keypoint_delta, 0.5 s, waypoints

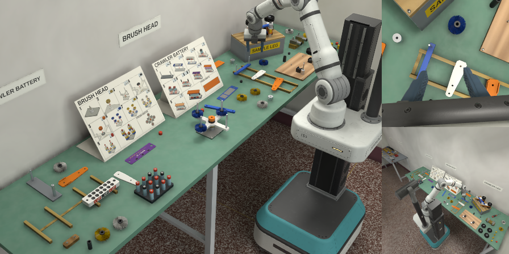R 340 1093 2256, 11 96 27, 98 -6 -19, 61. Base. Camera 1239, 0 58 82, 100 0 0

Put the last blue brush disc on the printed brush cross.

R544528581528493530508500478 B500500500
